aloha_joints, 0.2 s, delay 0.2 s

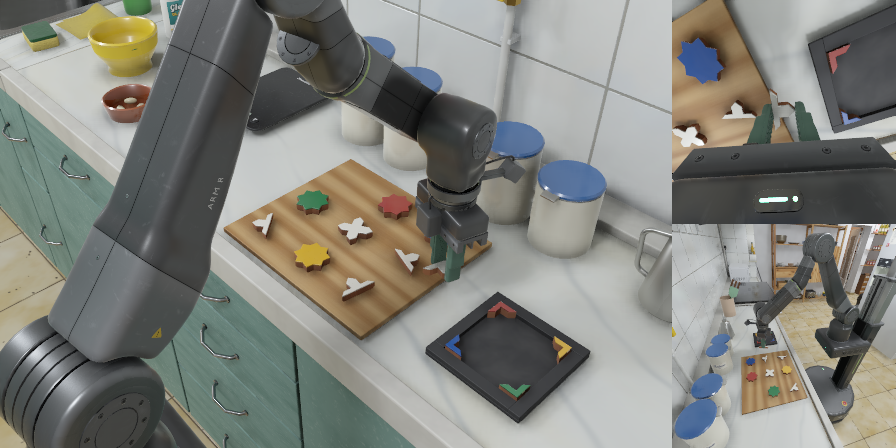R joints -8 47 84 0 49 24, 584 12 66, 0 1 -100, -27 -96 -1, 27. Torso joints 481. Base. Camera -22 -480 773, 49 60 -63, 76 -65 -2
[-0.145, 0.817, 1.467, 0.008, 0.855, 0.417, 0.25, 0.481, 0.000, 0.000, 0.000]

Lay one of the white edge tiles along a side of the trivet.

[0.010, 0.811, 1.521, -0.006, 0.808, -0.003, 0.16, 0.481, 0.000, 0.000, 0.000]
